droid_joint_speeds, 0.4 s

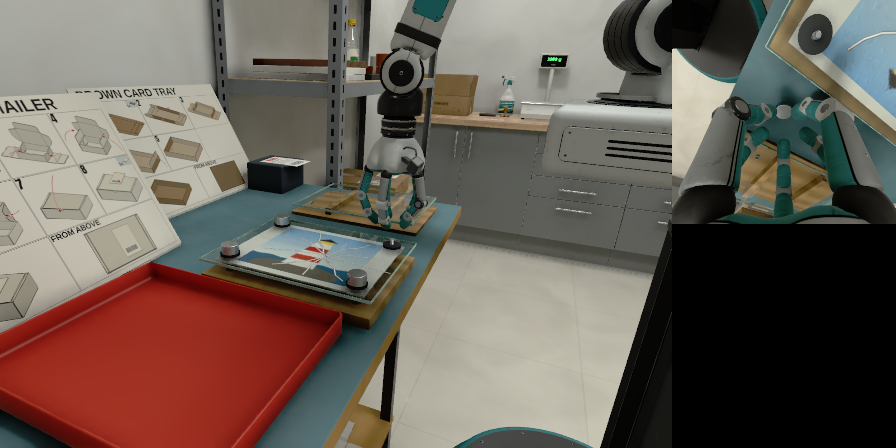R joints -20 26 134 0 20 34, 404 125 60, 0 0 -100, 97 -23 0, 39, tips 0 -27 146, 26 -8 146, 17 23 146, -17 22 146, -26 -9 146. Torso joints 763. Base. Camera 116 820 315, 48 -81 -34, -86 -51 3

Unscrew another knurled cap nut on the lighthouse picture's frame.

[-0.07, -0.11, -0.27, 0.00, 0.38, 1.97, 0.75, 0.000, -0.004, -0.001, 0.000, 0.000, 0.000, 0.000, 0.000, 0.000, 0.000, 0.000, 0.000, 0.000, 0.000, 0.000, 0.000, 0.000, 0.000, 0.000]
